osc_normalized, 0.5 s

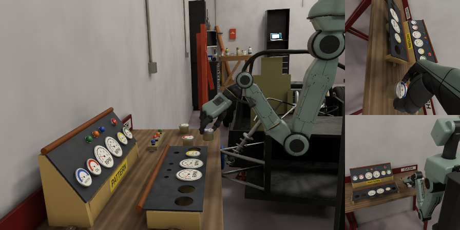R 533 -68 85, 28 -38 -88, 80 60 0, 30, tips 20 22 149, 20 90 150, 8 53 77, -13 50 68. Base. Camera 629 1192 450, 5 -97 -23, -100 -3 -5

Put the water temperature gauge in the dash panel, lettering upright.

[0.002, 0.004, 0.035, 0.000, 0.000, 0.000, 0.73, 0.000, 0.000, 0.000, 0.000, 0.000, 0.000, 0.000, 0.000, 0.000, 0.000, 0.000, 0.000, 0.000, 0.000, 0.000]
